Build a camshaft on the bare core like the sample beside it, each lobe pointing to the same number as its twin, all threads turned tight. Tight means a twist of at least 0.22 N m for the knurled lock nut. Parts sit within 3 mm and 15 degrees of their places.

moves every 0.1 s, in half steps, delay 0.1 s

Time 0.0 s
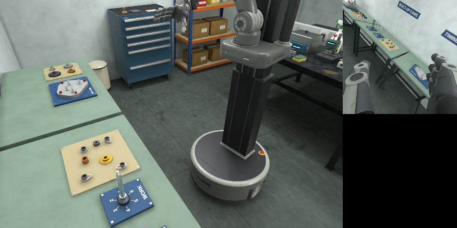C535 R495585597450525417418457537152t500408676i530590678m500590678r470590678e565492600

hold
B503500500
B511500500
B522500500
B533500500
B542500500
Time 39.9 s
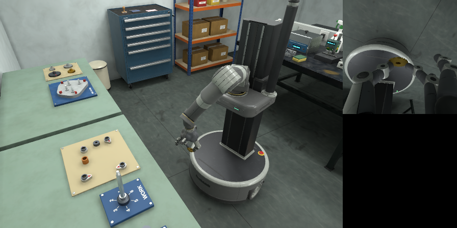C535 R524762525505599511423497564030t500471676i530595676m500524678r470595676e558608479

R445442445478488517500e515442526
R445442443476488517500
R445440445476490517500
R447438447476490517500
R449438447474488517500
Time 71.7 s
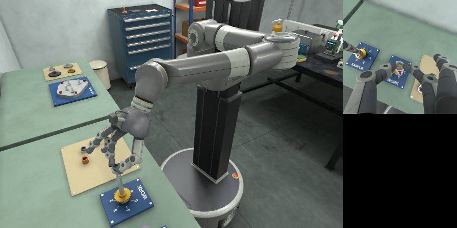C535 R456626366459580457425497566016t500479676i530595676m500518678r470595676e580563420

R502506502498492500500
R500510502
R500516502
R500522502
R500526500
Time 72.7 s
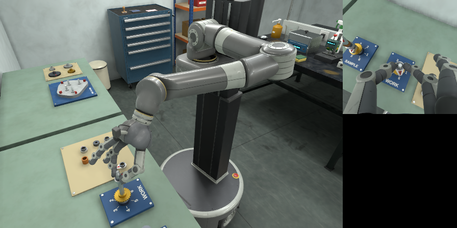C535 R456642366461580455423497563016t500479676i530595676m500518678r470595676e579573419

R500554500t500505499i500503499m500493498r500503499
R500542500i500505498r500505498
R500528500i500505497r500506497
R500516500i500504498m500492497r500504498
R500510500t500504499i500502499m500494498r500502499
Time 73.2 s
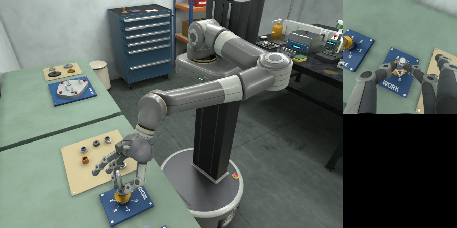C535 R456653366461580455423498563017t500478676i530599674m500519679r470599674e578580419

R500504500t500501499i500499501m500498499r500499501
R500502500t500499500m500501500r500497501
Rt500497500m500502500
Rt500496500m500503500
Rt500495500m500504500
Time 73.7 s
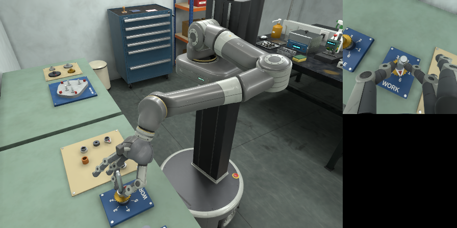C535 R456654366461580455423498563022t500476676i530599675m500521679r470598675e578580419

Rt500490500i500512493m500511500r500512494
Rt500493500i500516490m500509499r500516491
Ri500516490m500505499r500520487
Ri500515489r500515489
Ri500511492r500511491
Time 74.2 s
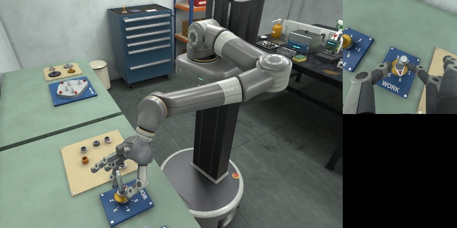C535 R456654366461580455423498563039t500468676i530617663m500530678r470618663e578580419

Ri500507494r500507495
hold
Ri500502498
Ri500503497
R500498502
R506494512e508500504
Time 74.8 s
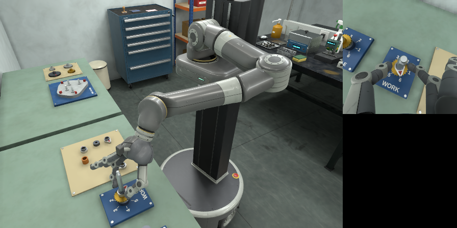C535 R456654366461580455423497563039t500468676i530622659m500530678r470624657e578580419

R511490524500502500500i500504496e520500510
R511486542500508500500e528494515
R505488558502518500500t500501500i500503497e526486515
R498494564502526498500t500504499i500502498m500495499r500499501e526490515
R490500566502532498500t500502500i500503497m500498500r500500499
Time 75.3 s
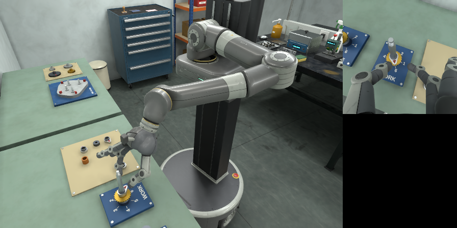C535 R458652379456580460431497572038t500468676i530621660m500529678r470624657e585579422

R484504566502534498500t500504499i500503498m500496499r500499500
R478510565502536498500t500499500i500505496m500501501r500501499
R476512561502534498500t500499500i500503497
R475516559502532500500
R477518553502524500500i500501499e492516496
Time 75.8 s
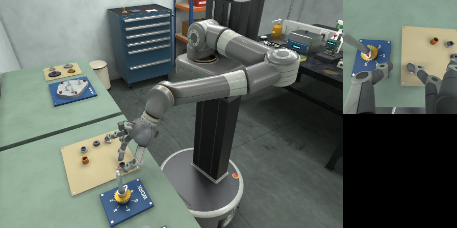C535 R452654397447581477458498591036t500470676i530622659m500529678r470625657e586578423

R479520543500514500500i500503497e486522494
R483518530500506500500e488516494
R492514516e490510496
R498510508e496512500
R498506504i500504496
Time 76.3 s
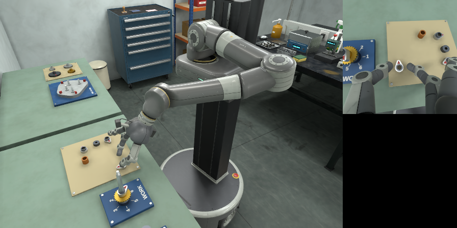C535 R449659404446582481464498593036t500470676i530622659m500529678r470625657e583582422

hold
R500502500
hold
hold
R502514500
R502528500
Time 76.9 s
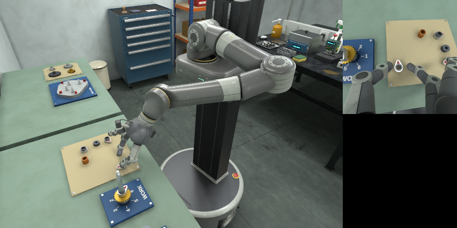C535 R449659404445581481464498593036t500470676i530622659m500529678r470625657e583584422

R502530500
R500524500
R500516500
R500512500
hold
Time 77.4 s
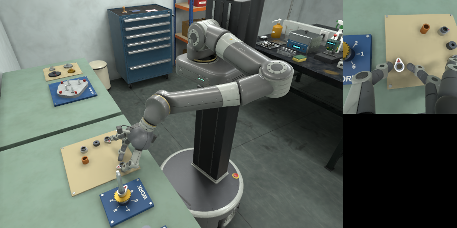C535 R449666404445582481464498593036t500470676i530622659m500529678r470625657e583588422

hold
hold
Rt500508500i500503498m500491499
Rt500512500m500487499
Rt500512500m500487500
Rt500502500m500500499
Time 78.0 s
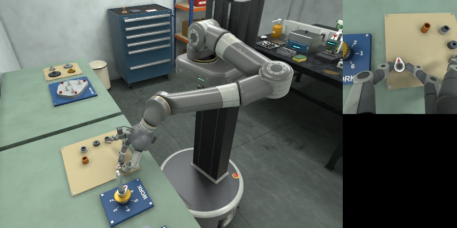C535 R449666404445582481463498593022t500476676i530624658m500521678r470625657e583588422

Rt500501498i500498502m500495497r500497502
Rt500501498i500493506m500493496r500494505
Rt500505498m500491497r500493506
R500498500502502498500i500493506m500492499r500494505
R500496500i500494504m500494499r500493506
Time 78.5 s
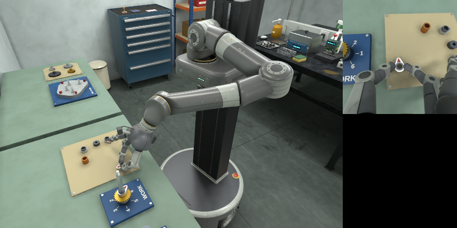C535 R449666404446582481464497593020t500476675i530618662m500519677r470619662e583587422

R500494500500500500500m500494499r500494504
R500488500t500505499i500497502m500492498r500495503
R500484500t500506499i500493505m500491497r500496503
R500478500t500503499i500492505m500494498r500492505
R500468498500498500500e502486500
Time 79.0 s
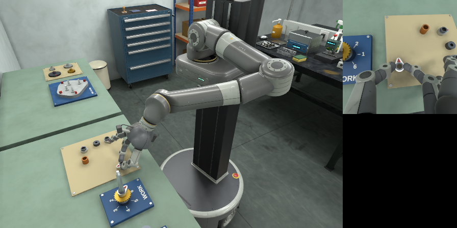C535 R449664404446582481464497593018t500478676i530610668m500519678r470611667e583584422

R500462494500492500500t500505498i500495503m500493497r500495503e498482498
R500462492500482500500t500506498i500493504m500492497r500495503
R500462490500474500500t500507498i500492504m500490497r500494503
R500464490500468500500t500508498m500489496
R500462486500466500500t500509497i500495502m500487495r500496502
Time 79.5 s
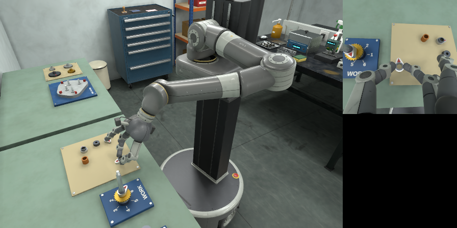C535 R450653402449582473450497586017t500478675i530599674m500518678r470601674e581579420

R500464484500464500500r500495502
R500466484500464500500t500509497m500486495
R502468482500464498500i500498501
R500468480500464498500e460464483
R501468478498464500500e458462485
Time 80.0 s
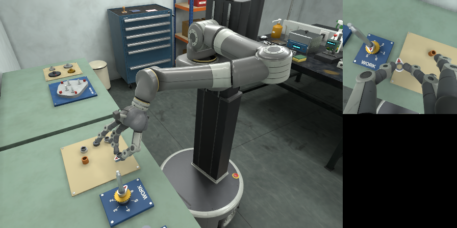C535 R450644396461582458424497565017t500478676i530595676m500518678r470595676e573569416

R501468478498464500500e456456485
R501468478500464498500e452454485
R503472476500464498500e450454489
R503472474500464500500
R503472472500462500500
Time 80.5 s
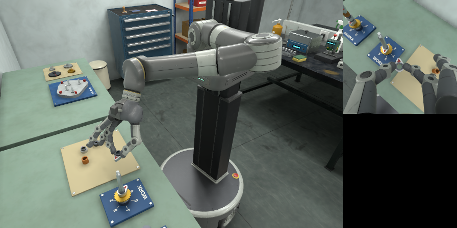C535 R451636390478582447406497535017t500478676i530594676m500518678r470595676e561557413

R503472472500464498500
R501474470500464498500
R503476470500464500500
R503478468500464500500e452466503
R503480466500464498500e450470503
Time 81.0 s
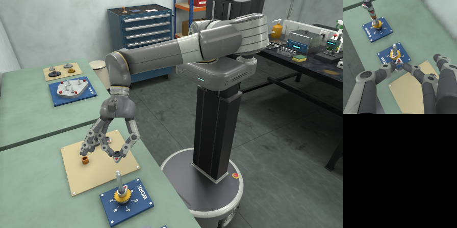C535 R452629381497582443400497500017t500478676i530594676m500518678r470595676e548545413

R503482464500464498500e452472503
R503484464498466500500
R505490464498472500500
R505496462500480500500
R505502466500488500500
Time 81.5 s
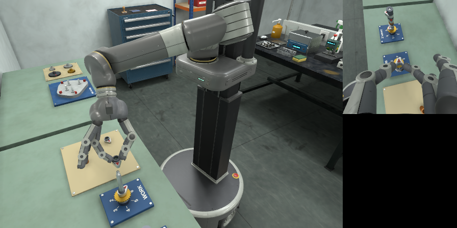C535 R453625372514582444404497472017t500478676i530594676m500518678r470595676e538540414

R507506474
R504506484
R502504492
R500502496
hold
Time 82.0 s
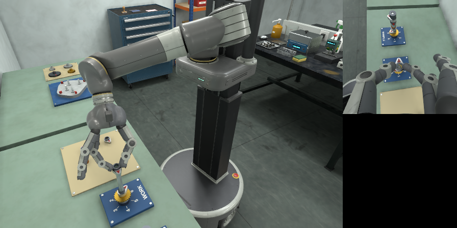C535 R454626366517582445406498467017t500478676i530594676m500518678r470595676e537542413

hold
R500502502500496500500
R500504502500494500500
R500508500500496500500
R500514500e496512496
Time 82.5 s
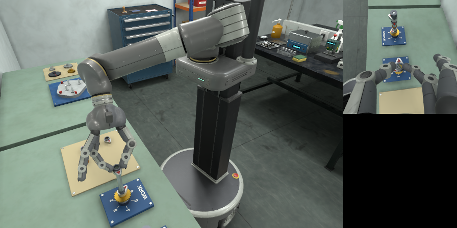C535 R454627366519582446407497464017t500478676i530594676m500518678r470595676e536542413

R500518500e496518494
R500522502e496518494
R500530502
R500538500
R500546500
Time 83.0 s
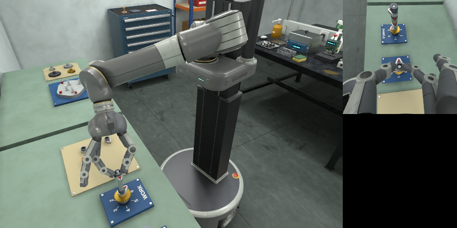C535 R455635366519582446407498464016t500478676i530594676m500518678r470595676e535547411

R500552500
R500550500e494532492
R500544500e494534492
R500534500e496526494
R500524500e498516496
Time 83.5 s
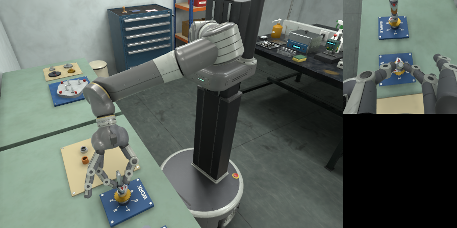C535 R454647366519582446407498464016t500478676i530594676m500518678r470595676e533553410

R500514500e498510498
R500508500t500507498m500490497
Rt500502499m500496499
R500502498t500499500m500501500
Rt500498500m500502500
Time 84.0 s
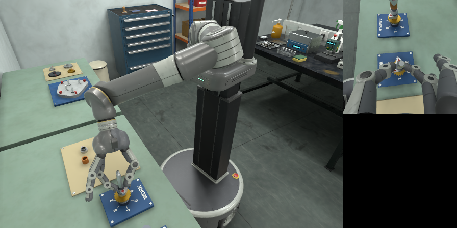C535 R454650366519582446407497464018t500477676i530594676m500519678r470595676e533556409

Rt500497500m500503500
R500500500t500496500m500504500
Rt500490500i500514493m500510500r500514493
Rt500492500i500520489r500520489
Rt500495500i500522486m500506500r500522486
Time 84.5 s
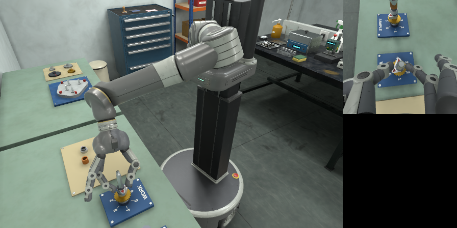C535 R455650366519582446407497464035t500469676i530606671m500528678r470606671e533556409

Ri500516489r500515489
Ri500511491r500511492
Ri500507494
Rr500503497
Ri500505496r500501499
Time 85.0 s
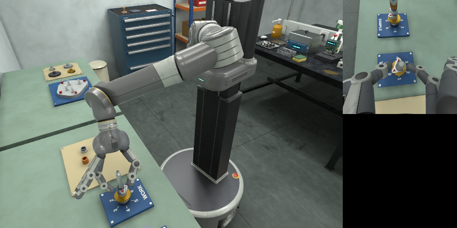C535 R454650366519582446407497464039t500468676i530620661m500530678r470623659e533556409

Rr500503497
R498500502
R494496512i500501499
R487490524500502500500
R473488541498508500500
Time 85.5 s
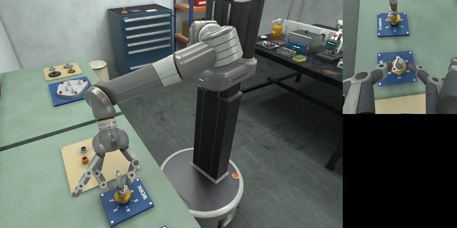C535 R453649369518582446406497465039t500468676i530625657m500530678r470622659e532555409

R459490553498516500500e478494501
R449496559498526498500e480504500
R446502561498532498500e480508500
R444504561498534500500e480512500
R440508561498534500500e480516498
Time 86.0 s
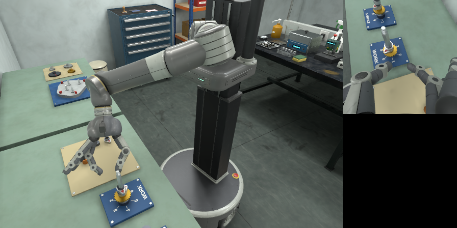C535 R439648384505581441401498489039t500468676i530625657m500530678r470622659e526555410

R441512559498534500500e478520497
R441514557498534500500e478524497
R441516555498536500500
R441518555500536502500
R441520553500532502500
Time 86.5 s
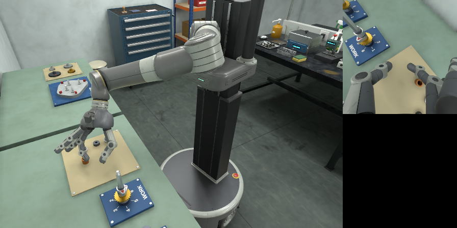C535 R422652400485580441402498522039t500468676i530625657m500530678r470622659e519561409

R443522551498530502500e470534501
R449524545498524502500e472534501
R461522535500514502500e472524503
R475516521e478518503
R486512512500502500500
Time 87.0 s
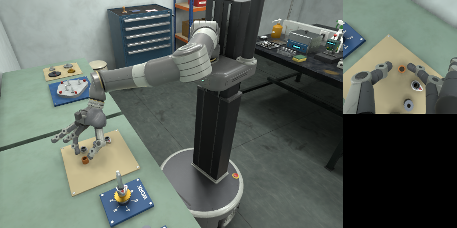C535 R410658411475579444408498539039t500468676i530625657m500530678r470622659e511568410

R494508504
R498506502
hold
hold
hold
R502514500
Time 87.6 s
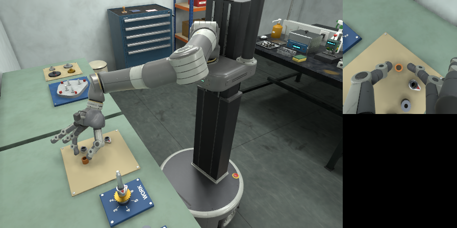C535 R409659412475579444408498539039t500468676i530625657m500530678r470622659e510569410

R502528500
R500530500
R500524502500500502500
R502518502
R500512500
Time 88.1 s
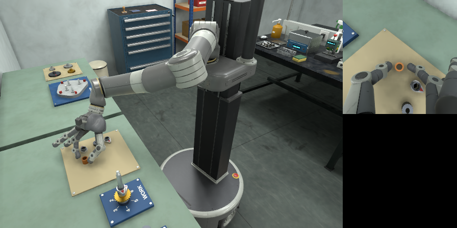C535 R409665412474579444408498539039t500468676i530625657m500530678r470622659e509573410

hold
hold
hold
Rt500508500m500492500r500502498
Rt500512500m500488500
Rt500512500m500488500
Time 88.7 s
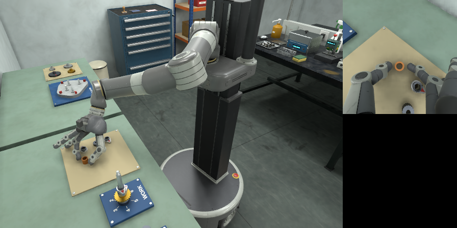C535 R409667412474579444408497539032t500471676i530625657m500526678r470622660e509574410

Rt500512500m500489500r500503497
Rt500502499i500499501m500496498r500503497
Rt500504497i500495504m500490495r500499500
Rt500507496i500493506m500484493r500495504
Ri500493506m500486494r500493505
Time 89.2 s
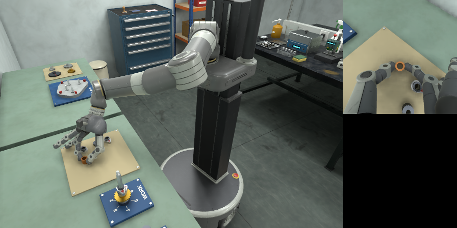C535 R409667412474579444408497539020t500477676i530622660m500520678r470618663e509574410

Rt500510497i500492506m500486495r500494504
R500498500i500492506r500496503
R502496498i500492506r500498502
R502494498i500492505r500499501
R500490500i500493505
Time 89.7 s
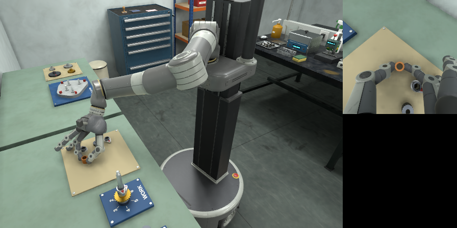C535 R409666412474579444408497539019t500477676i530612667m500519678r470610669e510573410

R500486502
R502478500i500496502e508494498
R504470494i500502499e516486496
R514458486e522472497
R527444475500502500500i500499500e542458495
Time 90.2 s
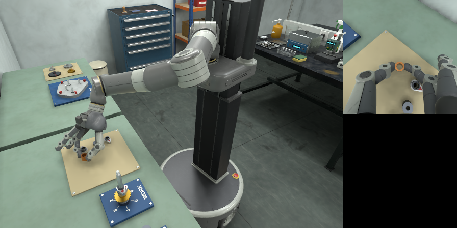C535 R410660411474579444408497539019t500477676i530606672m500519678r470608670e513569410

R539436461i500499500e564454494
R551436451500504500500e578460496
R557438443500504498500i500496502e588464498
R559442441500504498500
R561446442500506500500i500494503
